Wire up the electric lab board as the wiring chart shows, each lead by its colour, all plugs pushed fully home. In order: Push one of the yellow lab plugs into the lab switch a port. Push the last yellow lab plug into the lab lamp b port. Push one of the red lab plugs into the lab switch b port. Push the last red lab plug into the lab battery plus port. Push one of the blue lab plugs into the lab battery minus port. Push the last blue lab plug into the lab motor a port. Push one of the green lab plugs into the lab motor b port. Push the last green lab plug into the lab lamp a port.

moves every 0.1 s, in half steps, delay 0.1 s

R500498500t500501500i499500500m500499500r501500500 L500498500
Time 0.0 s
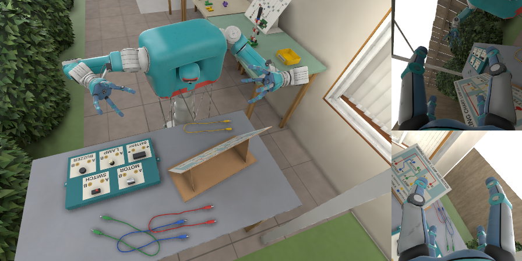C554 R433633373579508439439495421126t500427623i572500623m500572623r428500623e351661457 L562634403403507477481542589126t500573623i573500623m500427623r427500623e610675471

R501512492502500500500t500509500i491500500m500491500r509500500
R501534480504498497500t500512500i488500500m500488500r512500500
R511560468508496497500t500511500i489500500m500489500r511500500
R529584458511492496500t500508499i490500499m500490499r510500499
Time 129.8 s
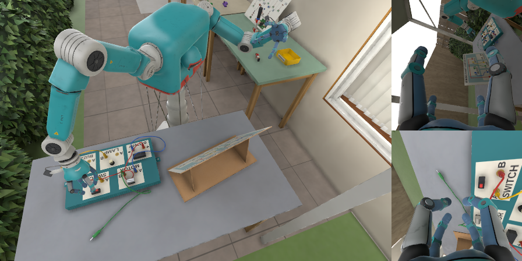C554 R406685309511593466557522579033t500477623i523500623m500524623r477500623e429578364 L586616458434507425434542562126t500573623i573500623m500427623r427500623e583661535

R526528439480568514500
R523526454477558510500
R519522468479546508500e452526494
R516520473481540505500e454532492
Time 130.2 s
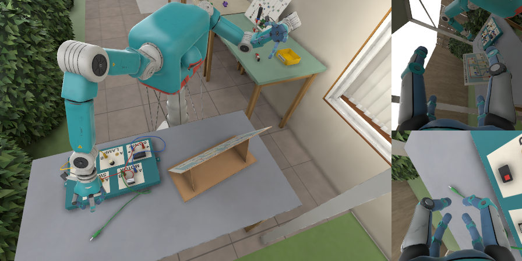C554 R411691297482587454584538539033t500477623i523500623m500524623r477500623e427584360 L586616458434507425434542562126t500573623i573500623m500427623r427500623e583661535

R519530468477542506500
R525550465471548507500
R525558467473542507500
R516556477485526507500
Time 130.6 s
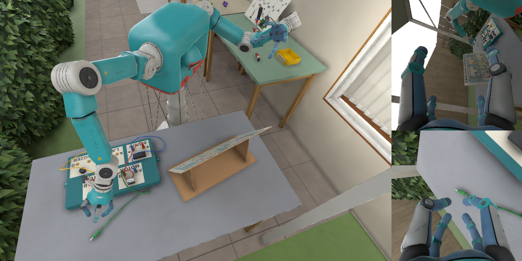C554 R415700291465578448589545507033t500477623i523500623m500524623r477500623e421594356 L586616458434507425434542562126t500573623i573500623m500427623r427500623e583661535

R506538489495510505500
R499516496
R498500498498500500500
hold
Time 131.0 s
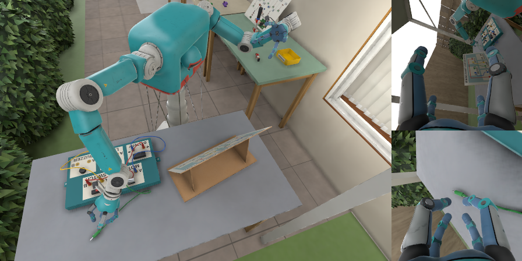C554 R416706288459574447588547498033t500477623i523500623m500524623r477500623e419606352 L586616458434507425434542562126t500573623i573500623m500427623r427500623e583661535

R500498502
hold
R492508489
R477526469500502500500
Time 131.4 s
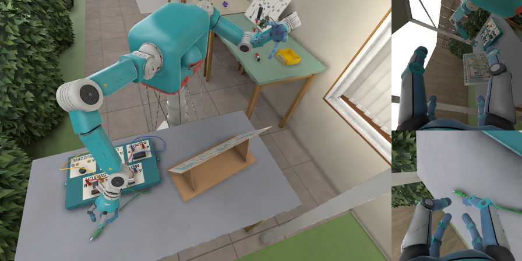C554 R416707288459574447588547498033t500477623i523500623m500524623r477500623e419606352 L586616458434507425434542562126t500573623i573500623m500427623r427500623e583661535

R469540461
R472544464502502500500
R480538475500504500500
R487530486
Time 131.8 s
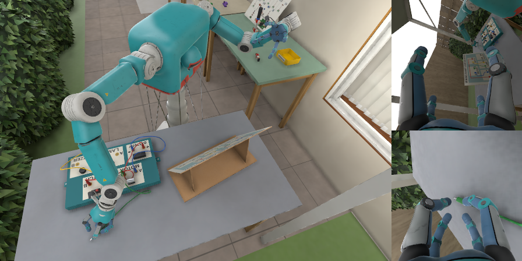C554 R411715280458575449588548496033t500477623i523500623m500524623r477500623e418616350 L586616458434507425434542562126t500573623i573500623m500427623r427500623e583661535

R493520495
R498512498
R498508500
hold
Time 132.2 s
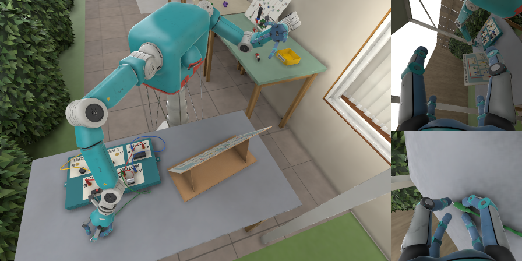C554 R410719279457574448588548495032t500477623i522500622m500523622r477500623e418622349 L586616458434507425434542562126t500573623i573500623m500427623r427500623e583661535

Ri501500501m500501501
Ri502500502
hold
Rt500504500i498500501m500497501r505500500
R498506500i497500501
R498508500i497500501m500496501r505500500
